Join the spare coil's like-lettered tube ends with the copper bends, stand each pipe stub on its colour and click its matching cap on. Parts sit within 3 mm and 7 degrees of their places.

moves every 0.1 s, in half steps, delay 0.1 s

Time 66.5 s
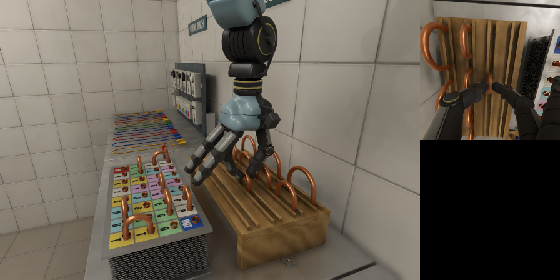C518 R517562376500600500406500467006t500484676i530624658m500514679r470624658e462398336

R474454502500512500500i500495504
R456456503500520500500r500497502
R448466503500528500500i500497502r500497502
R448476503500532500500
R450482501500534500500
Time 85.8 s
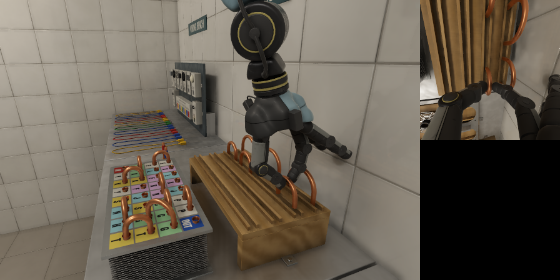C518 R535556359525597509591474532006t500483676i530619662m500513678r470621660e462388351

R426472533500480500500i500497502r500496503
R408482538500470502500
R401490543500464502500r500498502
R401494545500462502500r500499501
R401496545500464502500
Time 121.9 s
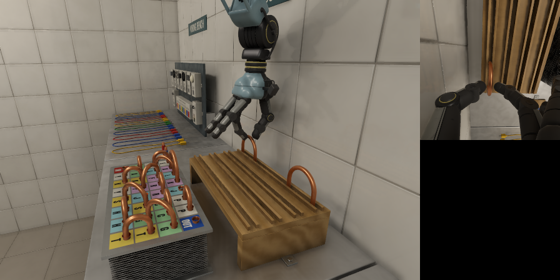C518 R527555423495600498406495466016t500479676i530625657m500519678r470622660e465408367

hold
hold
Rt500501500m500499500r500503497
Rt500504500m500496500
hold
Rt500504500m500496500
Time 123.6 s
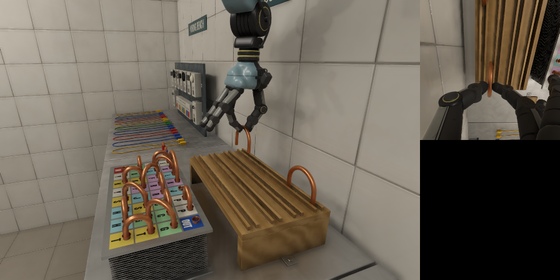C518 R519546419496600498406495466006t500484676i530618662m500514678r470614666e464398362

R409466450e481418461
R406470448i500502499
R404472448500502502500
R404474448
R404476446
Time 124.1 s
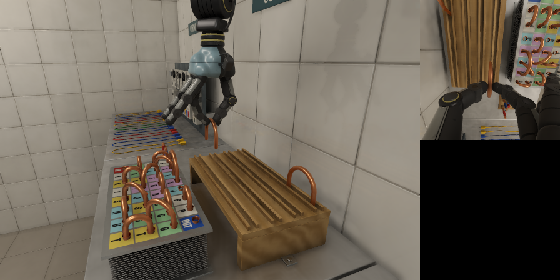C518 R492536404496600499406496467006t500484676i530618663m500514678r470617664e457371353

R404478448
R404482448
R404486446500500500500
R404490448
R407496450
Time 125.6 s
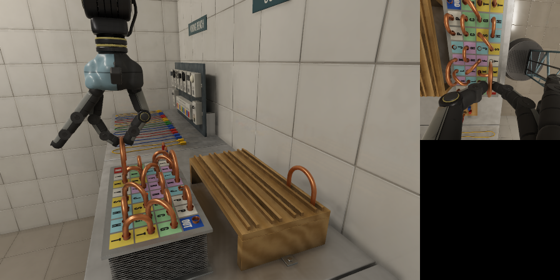C518 R446542378496600499406496467006t500484676i530618663m500514678r470617664e452358357

R496532498
R500522498
hold
hold
hold
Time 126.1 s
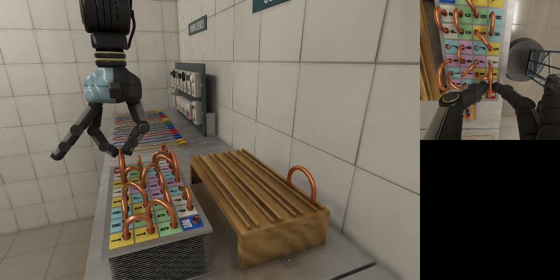C518 R445547378496600499406496467006t500484676i530618663m500514678r470617664e455365351

R500506498500500498500
R498514500
R498514500502500498500
R500510502
R500512500
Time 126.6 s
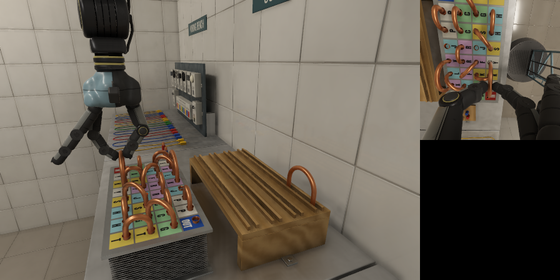C518 R445549378497600499406497467006t500484676i530618663m500514678r470617664e456369347

R500514500
R500514500
R500512500
hold
R500502500
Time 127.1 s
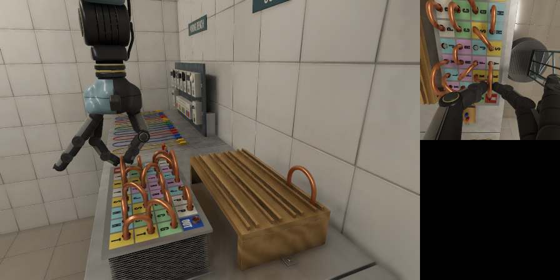C518 R445553378497600500406498467006t500484676i530618663m500514678r470617664e457373345

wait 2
Rt500501500i500501499m500498500r500501499
Rt500501500i500501500m500499500r500501500
Rt500499500m500501500
Rr500501499
Rt500498500m500501500
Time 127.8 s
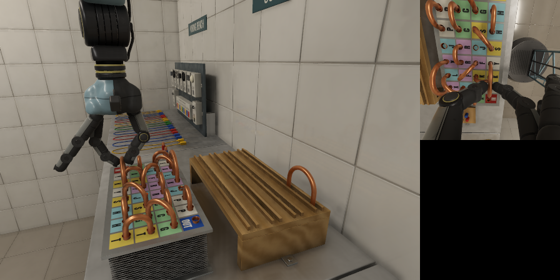C518 R445553378498600500406498467007t500484676i530617663m500515678r470616664e457373345

Rt500498500i500500501m500502500r500498502
Rt500497500i500499501m500503500r500498502
Rt500497500i500502499r500503498
Ri500504497r500506495
Ri500506495r500506495
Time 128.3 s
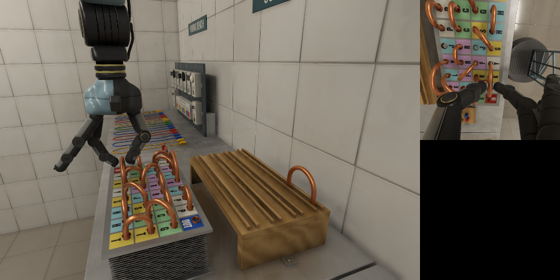C518 R445553378498600500406498467014t500480676i530618663m500518678r470617664e457373345

R500490500i500505496r500505495
R500470500i500503497r500504496
R506454500
R518448497i500503497r500503497
R530458496i500505496
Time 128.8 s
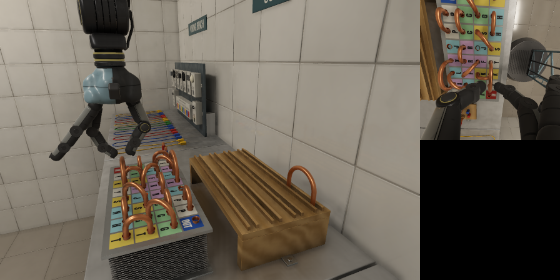C518 R446546378498600500406498467015t500479676i530621660m500518678r470620661e455367347

R534476498
R534488498i500503497r500503497e488478563
R532492498r500503497e491486547
R532490496r500503497e495490518
R534490496r500503497e499496478
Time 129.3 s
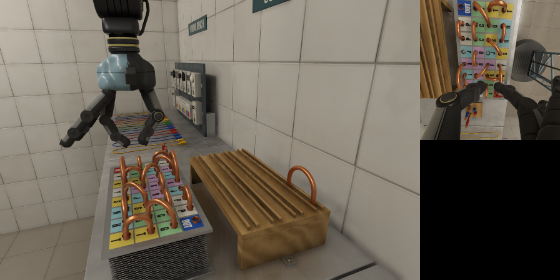C518 R455541377498600500406498467015t500479676i530625657m500518678r470617664e451357361

R544494493r500504496e504508434
R555498490r500505496e506520409
R563496490500500502500r500506495e504524410
R574498491e505532418
R590502492r500505496e507542423
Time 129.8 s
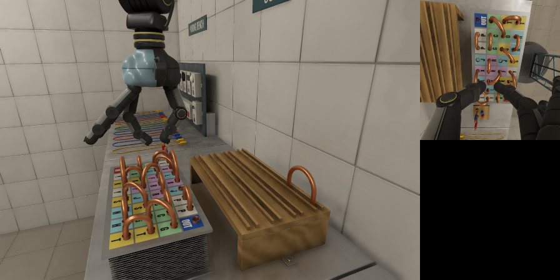C518 R469539375497600499406497467015t500479676i530625657m500518678r470618663e451359345

R604504489500500500500r500505496e510550433
R605506487r500505496e511554447
R605508487r500504496e512556461
R604510489498500498500e514558473
R604510489r500503497e515560481
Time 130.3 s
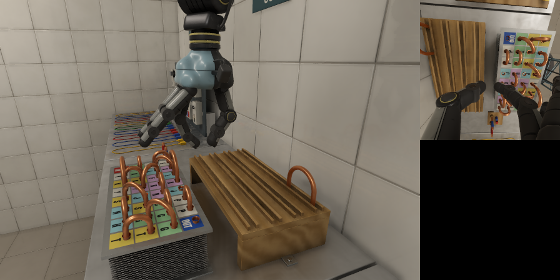C518 R496541372496600499406496467015t500479676i530625657m500518678r470622659e454373328

R606512489500500500500r500503497e515562489
R606512489e516564497
R606510489e516564505
R604512489e517568511
R604512489498500498500r500503497e518572523
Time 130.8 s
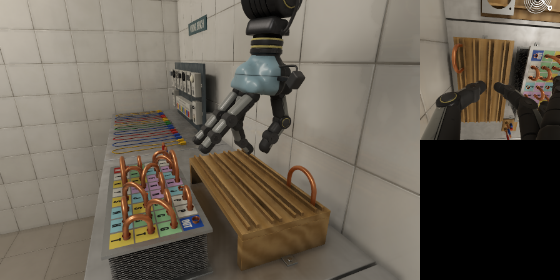C518 R527544369494600499406494467015t500479676i530625657m500518678r470620661e459395326

R596512490e516572525
R584512493e514566529
R562514494r500503497e510556523
R534518498e505544512
R514516499r500503497e504524502
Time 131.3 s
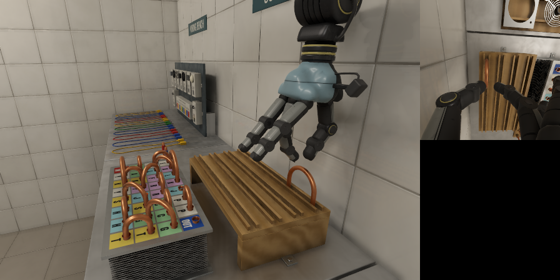C518 R546547367494600498406494466015t500479676i530625657m500518678r470618662e462410331

R504506500r500503497e500506500
Rr500503497e502498502
hold
Rr500505496
R500508500r500506495
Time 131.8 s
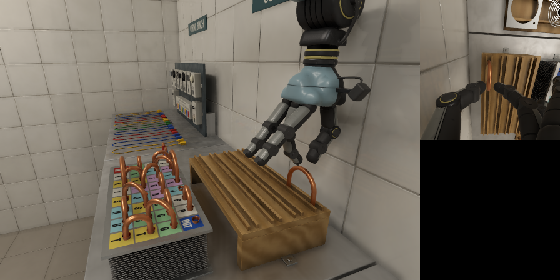C518 R547549367495600498406495466015t500479676i530625657m500518678r470615665e462413332

R502518502
R502526502r500505496
R502526502r500505496e498528498
R500522500r500505496
R498516500r500503497
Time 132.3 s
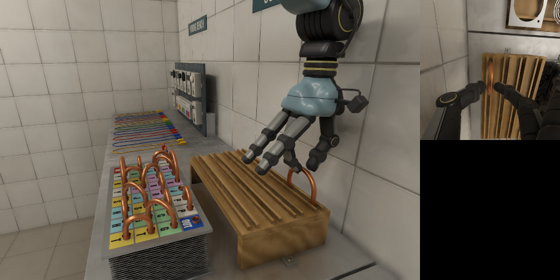C518 R547555367495600498406494466015t500479676i530625657m500518678r470622659e462420333

hold
R500502502
R500500500t500502500m500497500
Rt500506500m500494500
hold
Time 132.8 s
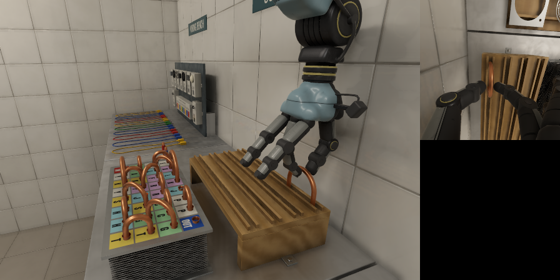C518 R547556367495600498406495466013t500480676i530625657m500517678r470624657e462420333

Rt500506500m500494500
Rt500501499m500498499
Rt500502499i500497503m500496498r500497502
R500498500i500494505r500495504
R498480500i500494505r500494505
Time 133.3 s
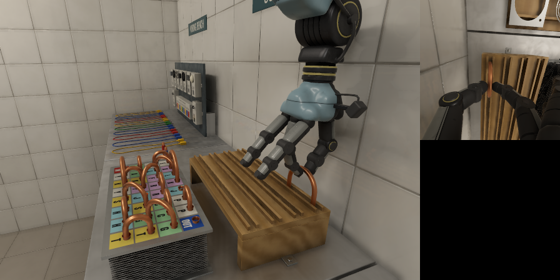C518 R547556367495600498406495466006t500484676i530624658m500513678r470622659e462420333

R492462501
R472454498500490500500i500496503r500496503
R450458497500480502500e487444453
R440468500500472502500e480468431
R442478500500470502500e472504414
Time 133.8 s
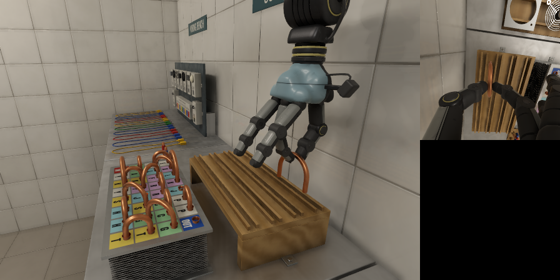C518 R540546367495600497410495457006t500484676i530617663m500513678r470616664e461410327

R456488501500474502500e473532420
R470496500500482502500
R476498504500486502500
R482496503500490502500
R492496497500494500500
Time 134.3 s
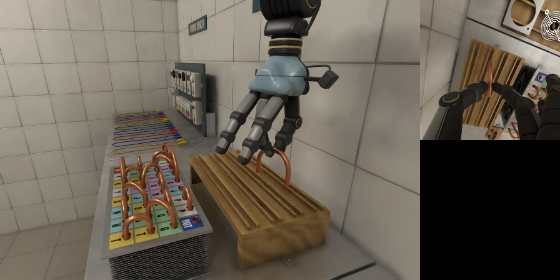C518 R530543368495600496420494440006t500484676i530616664m500513678r470616664e455414309

Re464622440
R500500500e464620446
hold
hold
R486496503500508498500
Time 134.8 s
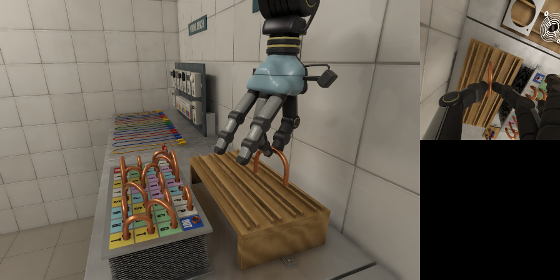C518 R530543367496600497421494439006t500484676i530616664m500513678r470616664e450431301

R468494502500518498500
R450488497498526498500e482484465
R434486498498532496500e475482456
R420484503498536496500e471476450
R410480500498536496500e469472448
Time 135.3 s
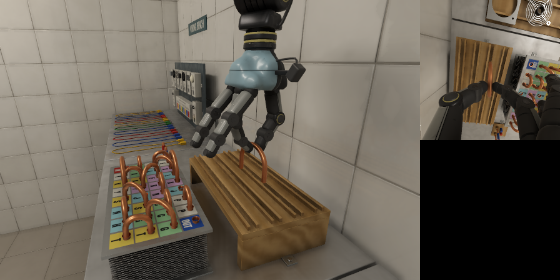C518 R516540367498600496408497461006t500484676i530616664m500513678r470616664e445426291

R404478498498538498500e464474446
R402480498500538498500e465478450
R404486500500538496500e467482456
R406494502500538496500e469490462
R410500500500538498500e472502468
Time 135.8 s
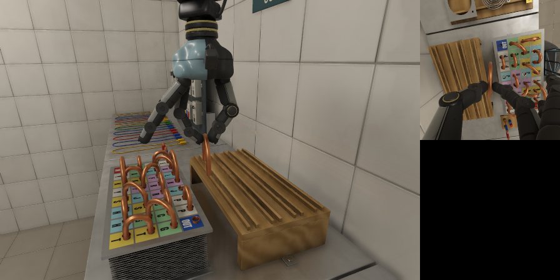C518 R492536367501600495400501492006t500484676i530616664m500513678r470616664e437421280

R416500499500538498500e474504472
R428500501500538498500e476510475
R442500500500538498500e481512481
R460502501500538498500e485514485
R474500500500540498500e487514487
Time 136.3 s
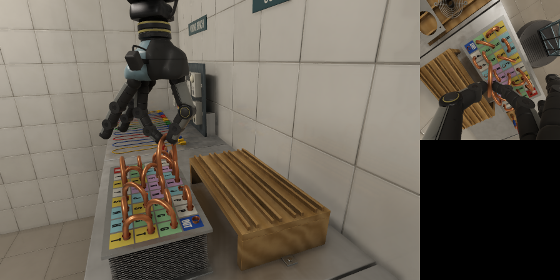C518 R472536367503600494405504531006t500484676i530616664m500513678r470616664e429423271

R488498501502552498500e490522493
R496500500502564498500e490532495
R500500500502574496500e488536493
R500500500502580496500e485536491
R498500500502584496500e486542495
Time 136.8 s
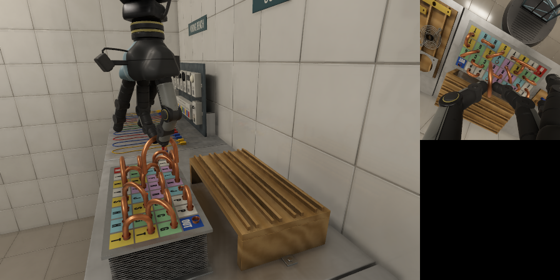C518 R471536367502600494440506580006t500484676i530616664m500513678r470616664e426431269

R500500500502584494500e486542497
R500502500502584494500e484542495
R500500500502586494500e484544497
R498500500502586494500e484546499
R498500502502586494500e482548499
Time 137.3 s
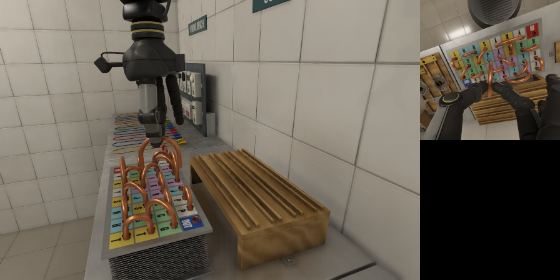C518 R471536366502600494516505599006t500484676i530616664m500513678r470616664e421443268

R498500500502586494500e482548501
R500500500502586494500e482548503
R500500502502582496500e482546503
R500500502502576496500e482546505
R500500500500572494500e496510500
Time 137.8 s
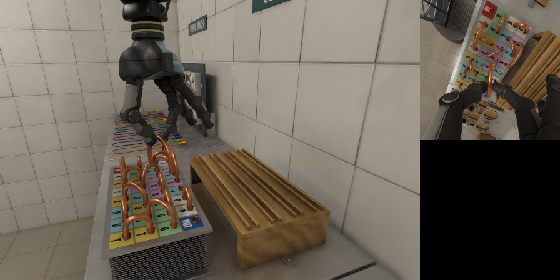C518 R471535367501600495577502564006t500484676i530616664m500513678r470616664e417454268

R498500500500570494500e502494498
R500500500502570496500
R498500500502570496500e498500496
R500500500502570494500e502494498
R500500500502570494500e500498500
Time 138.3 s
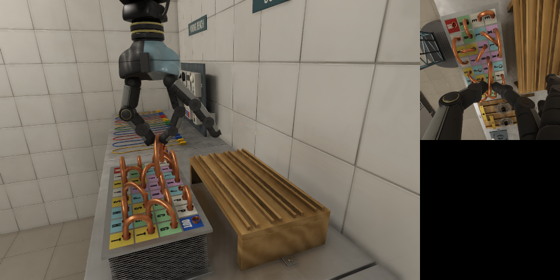C518 R471535366502600494600498503006t500484676i530616664m500513678r470616664e416456268

R500500500502572496500e504488498
R500498500502572496500
R500500500502570496500
R498500502502570496500e496508500
R500498500502570496500e500500500
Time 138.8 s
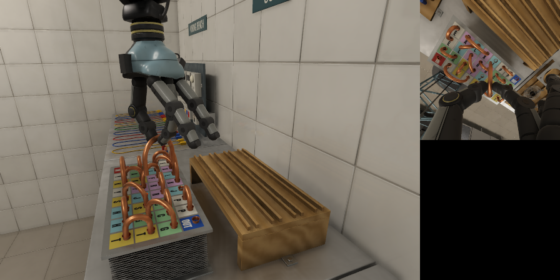C518 R471536367502600494576495435006t500484676i530616664m500513678r470616664e416457268

R500500500502564496500
R500506500502552496500e500500500
R500512500500540496500e508484499
R500520500500528498500e504494502
R500528502500518498500e500506502
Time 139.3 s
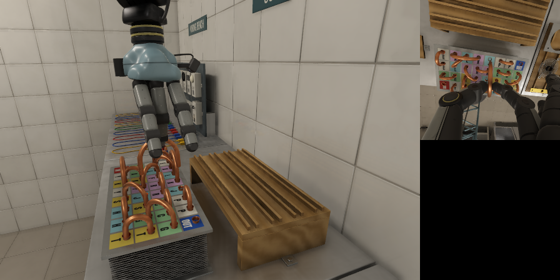C518 R471538366502600494541494409006t500484676i530616664m500513678r470616664e416456268

R500536500500512498500e506494502
R500538498500508500500e512482501
R500530500e508488501
R498520502
hold
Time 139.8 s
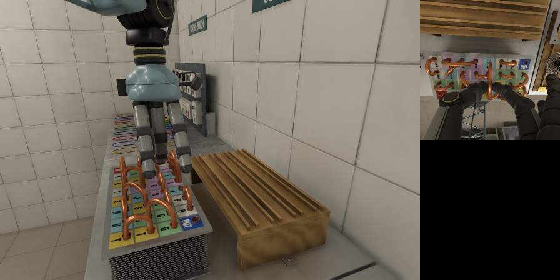C518 R471546367502600494533494406006t500484676i530616664m500513678r470616664e418455269

R500502500
R500500500
hold
R500502500502500500500
R504508500506502502500
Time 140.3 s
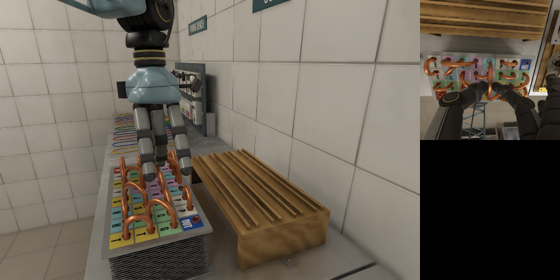C518 R471547367502600494533494406006t500484676i530616664m500513678r470616664e418455269

R506512500510502503500
R504512500
R500510500
R498510500
R500512500
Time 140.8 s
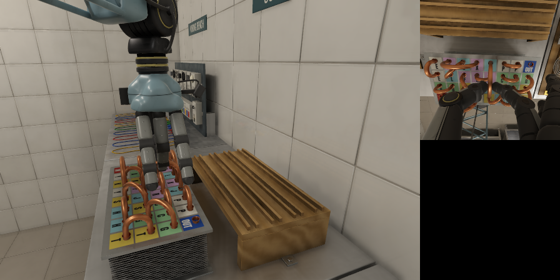C518 R471550367500600499533499406006t500484676i530616664m500513678r470616664e415457268

R500512498
R500512500e494512500
hold
R500502500
hold
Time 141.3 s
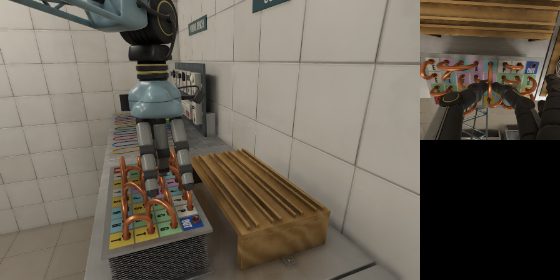C518 R471553367501600499533499406006t500484676i530616664m500513678r470616664e415459269

hold
Rm500498499r500499501
Rt500501500m500499500r500500501
Rt500499500m500499500r500500499
R500500500m500501500
Rt500499500r500502498
Rt500499500m500501500r500503498
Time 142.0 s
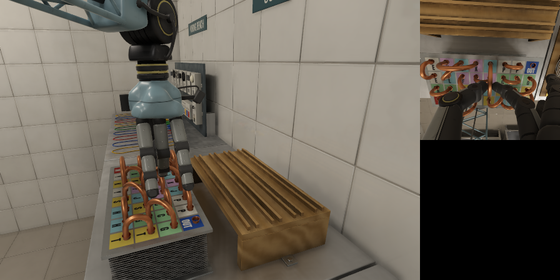C518 R471553367501600499533499406008t500483676i530616664m500514679r470614666e415459269

Rt500498500m500502500r500503497
Rt500496500m500504500r500503497
Ri500503498r500505496
Ri500505496r500507495
Rt500499500i500506495r500506495
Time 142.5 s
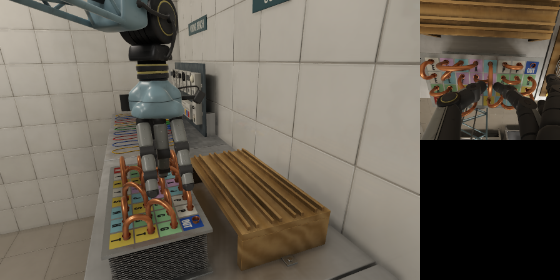C518 R471553366501600499533499406015t500479676i530618663m500518679r470619662e415459269

Ri500505496r500504497
Ri500504497r500504496
R500486500i500502498
R500466502r500502498
R499454508500498500500i500501499e508480495
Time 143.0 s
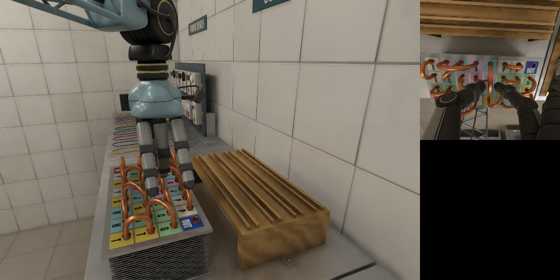C518 R471552367501600499533499406016t500479676i530624658m500519679r470624658e415458269

R495452520500494500500t500501499e514482503
R491462545500490500500t500497499i500503497m500503499e529486520
R487476571498484500500i500503497e547494539
R482494591498476500500t500497500i500503497e558502554
R480504599498470500500i500505496e562504564
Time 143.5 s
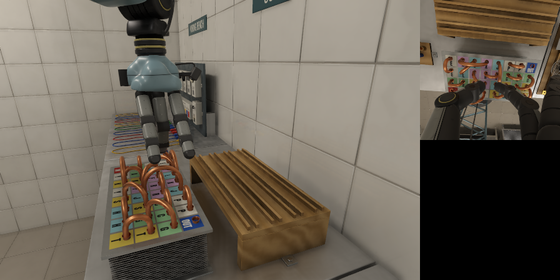C518 R469541375501600499540499408019t500477676i530621660m500520678r470625657e421454272

R478512598498466498500e563504572
R478516596498466498500i500503497e571478578
R480518595498466498500e576464583
R482520597500466498500e564480586
R478524596500466500500e554494587
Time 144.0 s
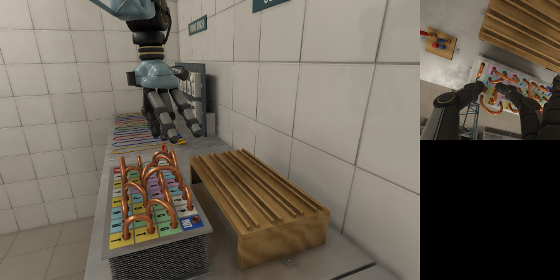C518 R464544401503600497565495424022t500476676i530625656m500521678r470625657e440451293

R480522591500466498500i500499501e558470594
R482524591500466498500e552474595
R480524593500466498500e540494596
R478526596500466498500e530512596
R478526596500466498500e524514597
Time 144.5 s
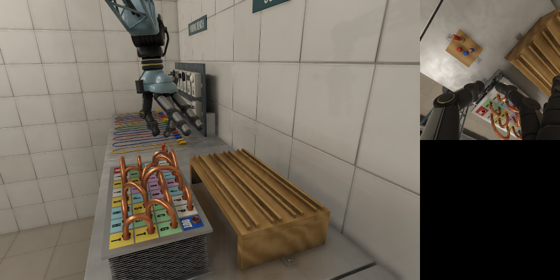C518 R459551427505600497586494449022t500476676i530624657m500521678r470625657e454447319

R478530596500466498500e520514597
R480532595500468498500e514518595
R482532587500474498500e508522588
R485530575502482498500e503520574
R488528555502488498500e499518554
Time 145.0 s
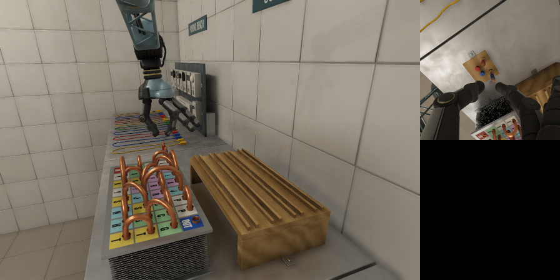C518 R453559452507600497597492477022t500476676i530624657m500521678r470625657e459451345

R492528529e496518528
R499522508
R500510500
R500502500
hold
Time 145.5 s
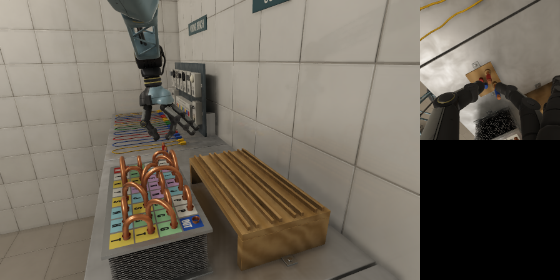C518 R451566460508600498598492482022t500476676i530624657m500521678r470625657e459455354

hold
R502512500
R504526500
R502534500
R500534500
